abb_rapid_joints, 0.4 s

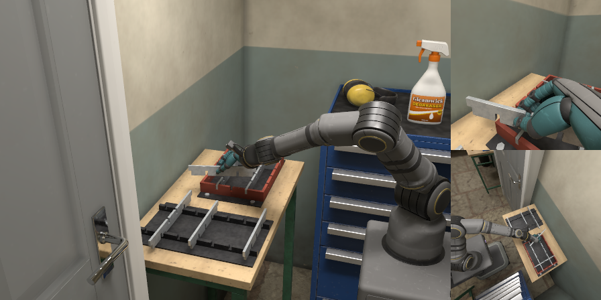R joints -55 36 -66 111 139 -5 -40, 600 -72 86, 69 13 -71, 24 -97 5, 0, tips 13 33 104, 19 45 105, 5 45 105. Torso joints 461. Base. Camera 173 1078 731, 30 -85 -43, -95 -32 -2
MoveAbsJ [-54.9,36.3,-65.5,111.5,138.7,-4.7,-40.2], vmax, fine, tool0;
g_MoveTo 0.0;
Set_thumb [13.1,33.2,103.5];
Set_index [19.5,45.3,104.8];
Set_middle [5.4,44.8,105.2];
Set_torso [461.1];
Set_base [0.0,0.0,0.0];

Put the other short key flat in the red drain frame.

MoveAbsJ [-54.0,40.2,-65.5,110.9,142.3,-17.5,-32.4], vmax, fine, tool0;
Set_thumb [17.0,69.2,80.6];
Set_index [15.5,27.3,94.8];
Set_middle [3.4,23.8,90.2];
Set_base [0.0,-0.1,0.0];
